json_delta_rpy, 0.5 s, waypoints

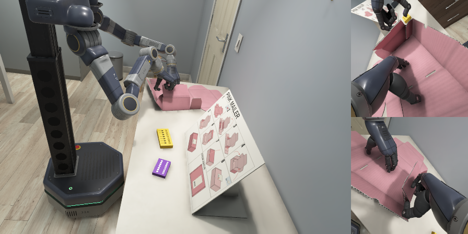R 453 -101 93, -3 -1 -100, 99 14 -3, 28, tips 16 17 107, 16 76 107, 6 43 74, -10 40 66, -22 39 60. L 528 65 15, 2 -2 -100, -1 100 -2, 96, tips 16 8 122, 21 -106 124, 4 -107 125, -13 -107 122, -28 -104 102. Base. Camera 178 -1123 660, 28 78 -56, 96 -24 15

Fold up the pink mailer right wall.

{"right": {"position": {"x": 1.2, "y": 2.5, "z": -7.6}, "rotation": {"roll": 0.4, "pitch": 0.0, "yaw": 1.5}, "grip": 0.31, "thumb": {"thumb_x": 0.1, "thumb_y": -0.1, "thumb_z": 0.0}, "index": {"index_x": -0.5, "index_y": 1.8, "index_z": 0.6}, "middle": {"middle_x": 0.0, "middle_y": 0.3, "middle_z": -0.2}, "ring": {"ring_x": 0.0, "ring_y": 0.0, "ring_z": 0.3}, "little": {"little_x": 0.3, "little_y": 0.0, "little_z": 0.1}}, "left": {"position": {"x": -4.3, "y": 2.4, "z": -15.8}, "rotation": {"roll": 2.7, "pitch": 1.2, "yaw": -0.5}, "thumb": {"thumb_x": 2.6, "thumb_y": 0.3, "thumb_z": 0.1}, "index": {"index_x": 0.0, "index_y": 0.1, "index_z": 0.0}, "middle": {"middle_x": 2.0, "middle_y": 4.9, "middle_z": 2.3}}, "base": {"forward": 0.0, "left": -0.1, "turn_left": 0.0}}
